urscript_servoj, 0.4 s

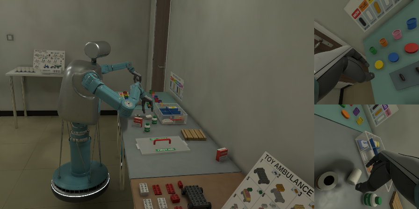R joints 69 36 -62 121 36 -87 37, 523 -114 850, 11 -17 -98, 87 50 1, 42, tips 15 8 124, 15 86 126, 6 43 74. L joints 62 75 -34 60 79 -62 -10, 544 656 892, 1 0 -100, -98 -21 -1, 12, tips 15 -28 124, 15 -66 126, 6 -43 74. Torso joints 201. Base. Camera 162 -1910 1482, 22 93 -30, 98 -21 7
servoj([1.2097, 0.6268, -1.0908, 2.1098, 0.6298, -1.5187, 0.6413]) # right
rq_move(144) # right
set_thumb([0.015, 0.008, 0.124]) # right
set_index([0.015, 0.086, 0.126]) # right
set_middle([0.006, 0.043, 0.074]) # right
servoj([1.0754, 1.3010, -0.5877, 1.0545, 1.3835, -1.0774, -0.1685]) # left
rq_move(223) # left
set_thumb([0.015, -0.028, 0.124]) # left
set_index([0.015, -0.066, 0.126]) # left
set_middle([0.006, -0.043, 0.074]) # left
set_torso([0.201])
set_base([0.000, 0.000, 0.0000])

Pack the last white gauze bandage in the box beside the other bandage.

servoj([1.1486, 0.6305, -1.1270, 2.0733, 0.5541, -1.4497, 0.6356]) # right
set_middle([0.006, 0.043, 0.075]) # right
set_thumb([0.015, -0.027, 0.124]) # left
set_base([0.000, 0.000, -0.0001])
